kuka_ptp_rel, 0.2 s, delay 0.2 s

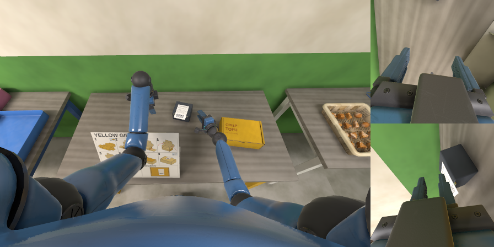R joints -10 3 79 66 -17 26, 632 -54 922, 87 43 -25, -26 -4 -96, 26. L joints 0 26 96 -1 -109 -78, 609 218 1023, 22 1 -98, -96 -20 -21, 85. Torso joints 756. Base. Camera 99 6 1668, 53 3 -85, 6 -100 0

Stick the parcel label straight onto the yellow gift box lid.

L: PTP_REL {A1 0.00, A2 0.02, A3 -0.05, A4 0.00, A5 0.02, A6 0.00}
SET_base({forward -5.5, left 26.3, turn_left 1.46})
